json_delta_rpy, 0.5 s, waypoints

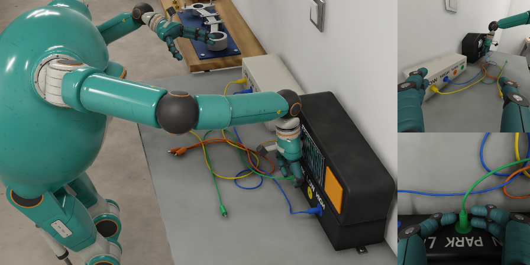R 602 -327 35, 11 1 -99, -13 99 0, 23, tips 0 -21 129, 12 19 130, -12 19 131. L 412 195 177, 64 -74 -22, -76 -65 -2, 126, tips 0 75 145, 12 -74 147, -12 -74 147. Base. Camera 249 -1658 1097, 7 83 -55, 99 -11 -4

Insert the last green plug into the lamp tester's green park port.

{"right": {"position": {"x": -21.2, "y": -4.4, "z": 20.5}, "rotation": {"roll": -0.5, "pitch": -0.2, "yaw": -2.8}, "grip": 0.17, "thumb": {"thumb_x": 0.0, "thumb_y": 0.8, "thumb_z": 0.0}, "index": {"index_x": 0.0, "index_y": -0.9, "index_z": 0.1}, "middle": {"middle_x": 0.0, "middle_y": -0.6, "middle_z": -0.1}}, "left": {"position": {"x": 0.2, "y": -0.1, "z": 0.0}}, "base": {"forward": 0.1, "left": 0.0, "turn_left": 0.0}}
